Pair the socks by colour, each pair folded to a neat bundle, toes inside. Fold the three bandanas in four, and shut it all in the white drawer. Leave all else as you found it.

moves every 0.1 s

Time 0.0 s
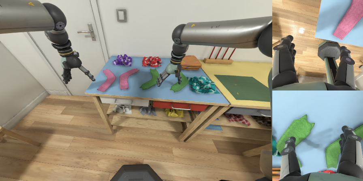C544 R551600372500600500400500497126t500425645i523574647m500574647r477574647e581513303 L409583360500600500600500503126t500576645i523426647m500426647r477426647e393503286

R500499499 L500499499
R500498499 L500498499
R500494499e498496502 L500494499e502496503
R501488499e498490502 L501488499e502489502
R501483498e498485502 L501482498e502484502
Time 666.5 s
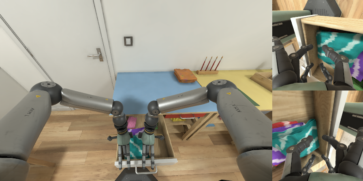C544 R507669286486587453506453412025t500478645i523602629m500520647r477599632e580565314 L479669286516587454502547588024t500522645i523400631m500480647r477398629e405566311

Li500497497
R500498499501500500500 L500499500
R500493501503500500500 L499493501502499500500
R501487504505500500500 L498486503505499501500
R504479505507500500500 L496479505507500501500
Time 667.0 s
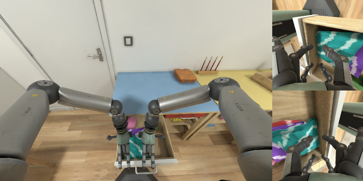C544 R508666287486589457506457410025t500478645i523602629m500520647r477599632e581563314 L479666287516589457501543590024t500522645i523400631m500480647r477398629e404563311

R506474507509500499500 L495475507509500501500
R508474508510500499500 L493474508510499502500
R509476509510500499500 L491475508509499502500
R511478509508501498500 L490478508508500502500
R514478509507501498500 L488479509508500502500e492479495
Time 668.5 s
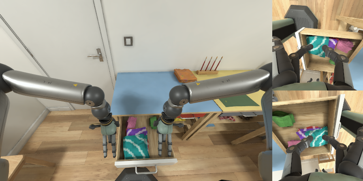C544 R528641300491599489503490401025t500478645i523602629m500520647r477599632e601540303 L461641299509599490498511599024t500522645i523400631m500480647r477398629e388540302

hold
R500500499
R496501501
R490504504499500500500
R483508507497500500500e482503512
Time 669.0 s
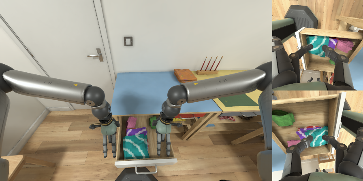C544 R526642301491599489503489401025t500478645i523602629m500520647r477599632e599541305 L461641299509599490498511599024t500522645i523400631m500480647r477398629e388540302

R476512510495500500500e476506516
R474515511495500501500e473512516
R474518510495500501500e473513516
R477519509495500501500e474516513
R480520508495500501500 L500500499
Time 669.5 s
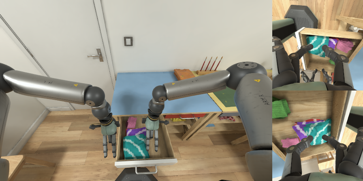C544 R514650306490597480504480402025t500478645i523602629m500520647r477599632e585547313 L462641299509599490498511599024t500522645i523400631m500480647r477398629e388541302

R482521508495500501500
R484521507495500501500
R486523505496500501500
R488523504497500501500
R491525503498500500500
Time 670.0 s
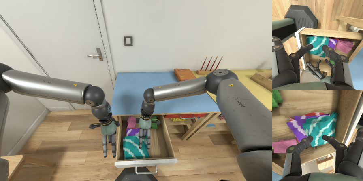C544 R504663310489595470504470405025t500478645i523602629m500520647r477599632e574557317 L461641299509599489498511599024t500522645i523400631m500480647r477398629e388540302

R492528502
R494525502
R496520501
R498512500
hold
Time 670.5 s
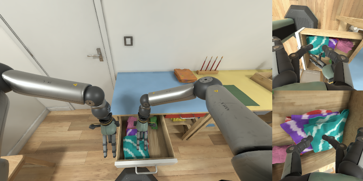C544 R501675311490595469504469405025t500478645i523602629m500520647r477599632e568565318 L461641299509599489498511599024t500522645i523400631m500480647r477398629e388540301

hold
hold
hold
R501502499
R501504499
R500506499
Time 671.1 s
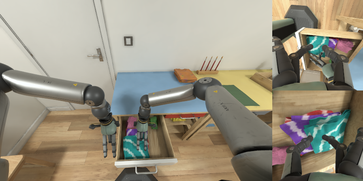C544 R501676311489595469504470405025t500478645i523602629m500520647r477599632e568566317 L461641299509599489498511599024t500522645i523400631m500480647r477398629e388540302

R500507499499500501500
R500507498
R501506499e497501500
R501503499
R501501500
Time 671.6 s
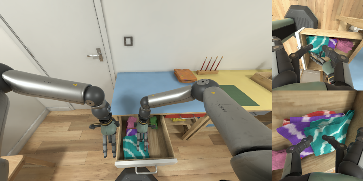C544 R501680311489594468504469405025t500478645i523602629m500520647r477599632e567567317 L461641299509599489498511599024t500522645i523400631m500480647r477398629e388540302

R503501499
R505500500
R506499500
R507498500
R508498499
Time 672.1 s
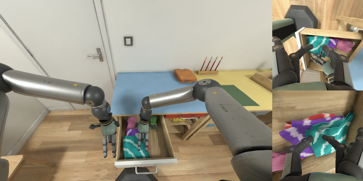C544 R503680311489594469504469405025t500478645i523602629m500520647r477599632e569567317 L461641299509599489498511599024t500522645i523400631m500480647r477398629e388540302

R507499499
R507499499
R506498499
R505498499
R504498499
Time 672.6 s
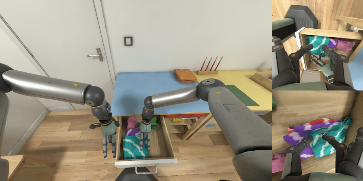C544 R507680311489594469504469405025t500478645i523602629m500520647r477599632e572567317 L461641299509599489498511599024t500522645i523400631m500480647r477398629e388540302

hold
hold
hold
R500497500
R499494499
R498492499
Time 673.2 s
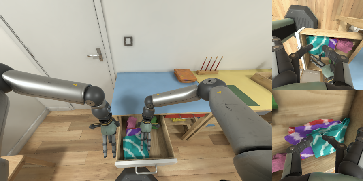C544 R507678311489594469504469405025t500478645i523602629m500520647r477599632e573566317 L461641299509599489498511599024t500522645i523400631m500480647r477398629e388540302

R496492499
R494494499
R491498499
R490500499
R490501498
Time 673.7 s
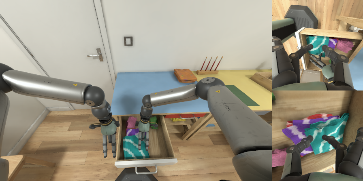C544 R503677311489594469504469405025t500478645i523602629m500520647r477599632e570565317 L461641299509599489498511599024t500522645i523400631m500480647r477398629e388540302

R492502498
R495504499
R498507499
R499509499
R499508499
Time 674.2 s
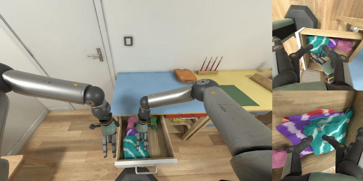C544 R500680311489594468504469405025t500478645i523602629m500520647r477599632e567568317 L461641299509599489498511599024t500522645i523400631m500480647r477398629e388540302

R500506499
hold
R500500499
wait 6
R501500499
hold
R500500500
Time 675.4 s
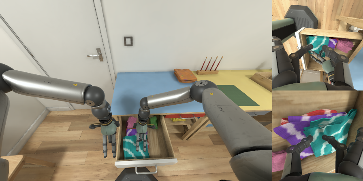C544 R500682311489594469504469405025t500478645i523602629m500520647r477599632e567569317 L461641299509599489498511599024t500522645i523400631m500480647r477398629e388540302

R500500500
hold
hold
R501500499
hold
R500500499t500501500
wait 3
R501500499
R503500499
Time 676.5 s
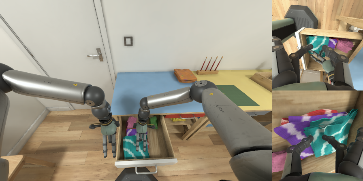C544 R500682311489594469504469405024t500479645i523602629m500520647r477599632e566569317 L461641299509599489498511599024t500522645i523400631m500480647r477398629e388540302

R504500499
R504499499t500499500
R504499499
R504500499
R504500499
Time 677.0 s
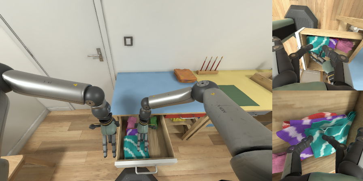C544 R502682311489594469504469405024t500479645i523602629m500520647r477599632e568569317 L461641299509599489498511599024t500522645i523400631m500480647r477398629e388540302

R504500499
hold
R502500499t500499500
hold
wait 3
Rt500498500
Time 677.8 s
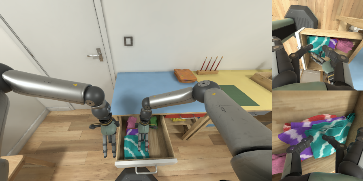C544 R503682311489594469504469405024t500479645i523602629m500520647r477599632e569569317 L461641299509599489498511599024t500522645i523400631m500480647r477398629e388540302

R503500499
R504500499
R505499500
R505499500t500499501
R504500499
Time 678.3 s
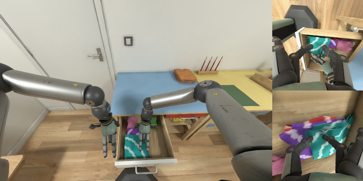C544 R505682311489594469504469405025t500478645i523602629m500520647r477599632e571569317 L461641299509599489498511599024t500522645i523400631m500480647r477398629e388540302

R503500499
R504500499
R504500499
hold
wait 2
Rt500500501
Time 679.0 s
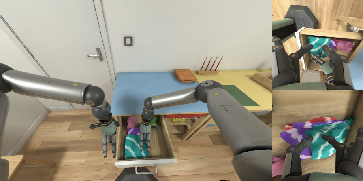C544 R506682311489594469504469405025t500478645i523602629m500520647r477599632e572569316 L461641299509599489498511599024t500522645i523400631m500480647r477398629e388540302

R500496499
R501490499
R501482499
R502475499501500500500t500500499
R503471498503500500500
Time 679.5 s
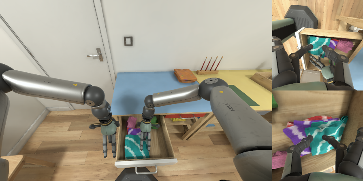C544 R507675311489595469504470405025t500478646i523602629m500520647r477599632e574564316 L461641299509599489498511599024t500522645i523400631m500480647r477398629e388540302

R505473496505500499500
R508474495507501499500
R511474493507501499500
R513475491507500499500
R516476489507500499500e517481493
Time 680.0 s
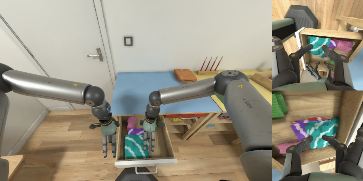C544 R512661308490598481503481402025t500478645i523602629m500520647r477599632e583554314 L461641299509599489498511599024t500522645i523400631m500480647r477398629e388540302

R519477487507500500500e521481490
R520478485507500500500
R523479484507500499500
R525480483507500499500
R523484484506500499500
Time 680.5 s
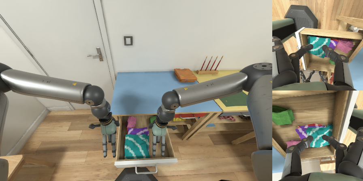C544 R523648301491599495503495400025t500478645i523602629m500520647r477599632e596544307 L461640299509599489498511599024t500522645i523400631m500480647r477398629e388540301

R519488487505500499500
R513493491
hold
hold
hold
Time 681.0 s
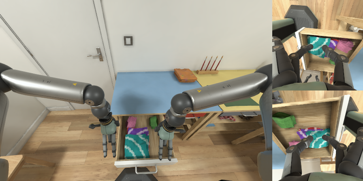C544 R529645297491600500503500400025t500478645i523602629m500520647r477599632e601542304 L461640299509599489498511599024t500522645i523400631m500480647r477398629e388540302

R500499499 B497500500
B486500500
B472500500
R500498495 B458500500
B449501500
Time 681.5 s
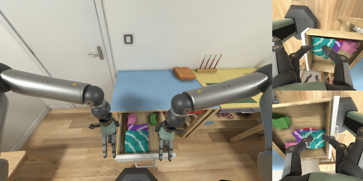C544 R529645296491600499503499400025t500478645i523602629m500520647r477599632e601542301 L461640298509599489498511599024t500522645i523400631m500480647r477398629e388539299

B443501500
B443500500
B445500500
B451500500
B462500500
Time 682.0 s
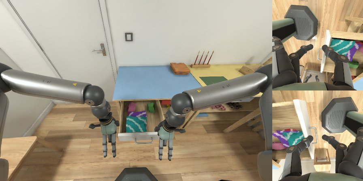C543 R529645298491600500503500400025t500478645i523602629m500520647r477599632e601542304 L461640300509599490498511599024t500522645i523400631m500480647r477398629e388540302

B476500500
R500501502500501500500 B489501500
hold
hold
hold
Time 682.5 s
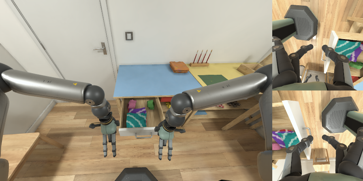C544 R529645297491600499502500400025t500478645i523602629m500520647r477599632e602542303 L461640300509599489498511599024t500522645i523400631m500480647r477398629e388540301

hold
hold
hold
hold
hold
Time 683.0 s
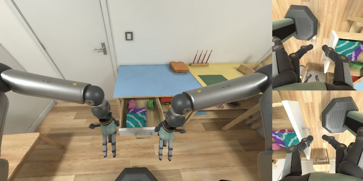C544 R529645297491600500502500400025t500478645i523602629m500520647r477599632e601542304 L461640300509599490498511599024t500522645i523400631m500480647r477398629e388540302

hold
R498499499501497499500
R496499499503493498500
R494500499505488497500
R493501499506485496500
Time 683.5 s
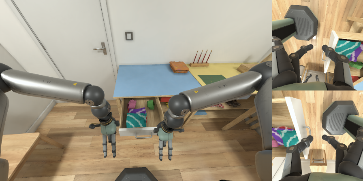C544 R528645297494600503512504401025t500478645i523602629m500520647r477599632e597542306 L461640299509599489498511599024t500522645i523400631m500480647r477398629e388540302

R492502500506484496500
R492503500506485496500
R492504500506485496500
R493505501506484496500
R493505502506484496500
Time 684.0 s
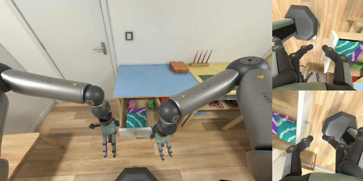C544 R524647298499599513542512410025t500478645i523602629m500520647r477599632e584542313 L461640299509599489498511599024t500522645i523400631m500480647r477398629e388540302

R492506502507485496500e473501509
R492507502507485496500e474502509
R492507502506484496500e477505507
R493507502506484496500
R493508502506484496500
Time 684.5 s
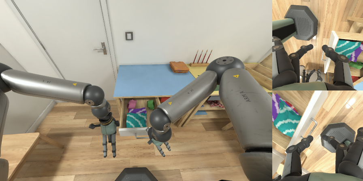C544 R520651300501597525568518429025t500478645i523602629m500520647r477599632e570544317 L461640299509599489498511599024t500522645i523400631m500480647r477398629e388540302

R492508503507484496500e474500505
R492509502507485496500e470495504
R492509503506485496500e472500502
R493510503506485495500
R493511504506485494500
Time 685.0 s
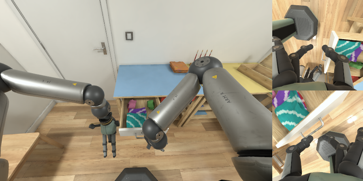C544 R515657302500593536587518454025t500478645i523602629m500520647r477599632e555545319 L462640299509599489498511599024t500522645i523400631m500480647r477398629e388539302

R492514505506485493500
R493517505506485493500
R492519506506485493500
R492520507506486494500
R493521507506486494500
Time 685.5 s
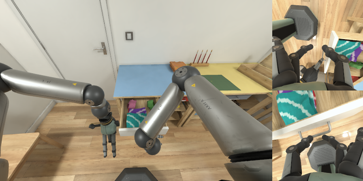C544 R511667306500588547598509483025t500478645i523602629m500520647r477599632e541555319 L462640299509599489498511599024t500522645i523400631m500480647r477398629e388539302

R495517505505489495500
R496511504504492496500
R498505502
R500501500
R501500498500500500500
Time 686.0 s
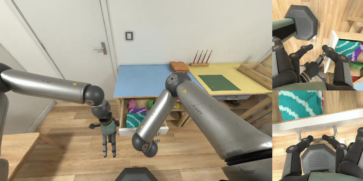C544 R509672309499586552600503496025t500478645i523602629m500520647r477599632e537560318 L462640299509599489498511599024t500522645i523400631m500480647r477398629e388539302

hold
hold
R501499497500499500500
R501499494
R500500491
